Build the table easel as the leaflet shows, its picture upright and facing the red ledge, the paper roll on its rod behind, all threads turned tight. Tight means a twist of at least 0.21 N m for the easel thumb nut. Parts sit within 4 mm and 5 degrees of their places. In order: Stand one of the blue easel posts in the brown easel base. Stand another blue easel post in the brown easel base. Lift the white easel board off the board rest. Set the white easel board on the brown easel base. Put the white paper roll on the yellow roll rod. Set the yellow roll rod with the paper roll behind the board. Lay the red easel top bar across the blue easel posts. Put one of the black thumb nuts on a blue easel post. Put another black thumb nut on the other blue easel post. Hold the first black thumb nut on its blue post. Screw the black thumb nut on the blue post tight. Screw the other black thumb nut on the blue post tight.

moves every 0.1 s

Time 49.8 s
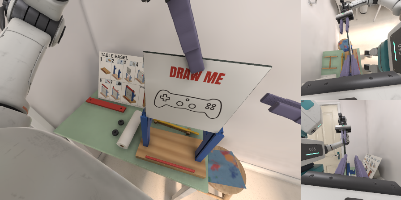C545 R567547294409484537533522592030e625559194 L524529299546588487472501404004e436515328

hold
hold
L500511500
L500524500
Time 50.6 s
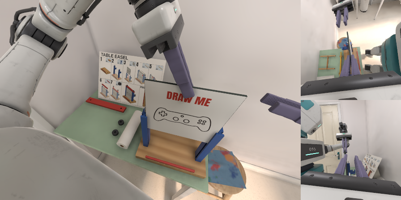C545 R567547294409484537533522592030e625559194 L524548300546588487472501404004e431526330

L499542500
L499541500e486518499
L500541500
L500540500
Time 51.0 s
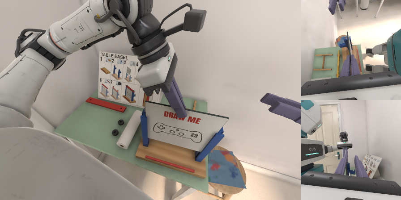C545 R567546294409484537533522592030e625559194 L524567300546588487472501404005e426535330

L500535501
L500529501
L499522500500500500500
L499515500
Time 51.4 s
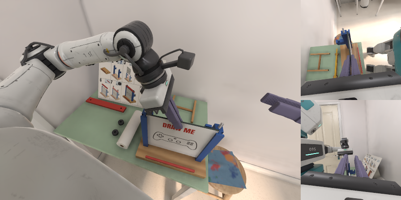C545 R567546294409484537533522592030e625559194 L524580300546588487472501404004e423542329

L499507500
L500501500
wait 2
L500501500500500500525
hold
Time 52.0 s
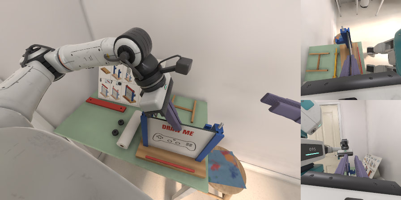C545 R567546294409484537533522592030e625559194 L523582300546588487472500404004e423542329

hold
hold
hold
hold
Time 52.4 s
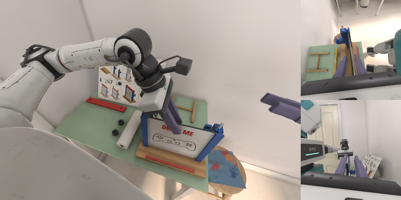C545 R567546294409484537533522592030e625559194 L523582300546588487472500404029e423543329

R499505503500500498509 L497493501
R498514508499499495500 L492482503
R499520515499499492500 L488477506500497501540
R500524520498499490500 L487478509499493502540
